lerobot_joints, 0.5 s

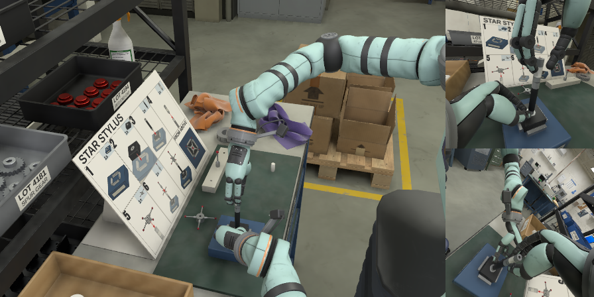R joints 72 42 -69 95 110 -62 -6, 455 -16 1019, 0 -2 -100, 10 99 -2, 17, tips 13 25 104, 20 55 106, 5 54 105. L joints 33 37 -54 105 32 -42 101, 455 6 927, 1 -74 -67, -100 -1 0, 0, tips 15 -32 105, 14 -46 105, 5 -37 61. Torso joints 340. Base. Camera 284 649 1649, 24 -77 -59, -96 -28 -2
{"right_j1.pos": 72.2, "right_j2.pos": 42.5, "right_j3.pos": -69.5, "right_j4.pos": 94.9, "right_j5.pos": 109.7, "right_j6.pos": -62.2, "right_j7.pos": -6.4, "right_grip.pos": 21, "right_thumb_x.pos": 12.9, "right_thumb_y.pos": 25.0, "right_thumb_z.pos": 104.4, "right_index_x.pos": 19.7, "right_index_y.pos": 54.6, "right_index_z.pos": 105.6, "right_middle_x.pos": 5.0, "right_middle_y.pos": 54.1, "right_middle_z.pos": 105.4, "left_j1.pos": 33.1, "left_j2.pos": 36.8, "left_j3.pos": -54.4, "left_j4.pos": 104.6, "left_j5.pos": 32.5, "left_j6.pos": -41.9, "left_j7.pos": 101.4, "left_grip.pos": 0, "left_thumb_x.pos": 15.0, "left_thumb_y.pos": -31.9, "left_thumb_z.pos": 104.6, "left_index_x.pos": 13.8, "left_index_y.pos": -45.8, "left_index_z.pos": 104.7, "left_middle_x.pos": 5.4, "left_middle_y.pos": -37.0, "left_middle_z.pos": 61.3, "t1.pos": 339.8, "forward.pos": 0.0, "left.pos": 0.0, "turn_left.pos": 0.0}

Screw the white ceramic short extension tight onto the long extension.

{"right_j1.pos": 78.0, "right_j2.pos": 23.5, "right_j3.pos": -66.5, "right_j4.pos": 60.1, "right_j5.pos": 151.4, "right_j6.pos": -112.9, "right_j7.pos": -59.2, "right_grip.pos": 19, "right_thumb_x.pos": 12.9, "right_thumb_y.pos": 27.4, "right_thumb_z.pos": 104.4, "right_index_x.pos": 19.6, "right_index_y.pos": 51.4, "right_index_z.pos": 105.6, "right_middle_x.pos": 5.0, "right_middle_y.pos": 51.5, "right_middle_z.pos": 105.4, "left_j1.pos": 33.0, "left_j2.pos": 36.7, "left_j3.pos": -54.5, "left_j4.pos": 104.4, "left_j5.pos": 32.4, "left_j6.pos": -41.9, "left_j7.pos": 101.3, "left_grip.pos": 0, "left_thumb_x.pos": 13.1, "left_thumb_y.pos": -31.1, "left_thumb_z.pos": 104.0, "left_index_x.pos": 13.6, "left_index_y.pos": -47.3, "left_index_z.pos": 105.4, "left_middle_x.pos": 5.4, "left_middle_y.pos": -37.0, "left_middle_z.pos": 60.6, "t1.pos": 339.7, "forward.pos": 0.1, "left.pos": 0.2, "turn_left.pos": 0.0}
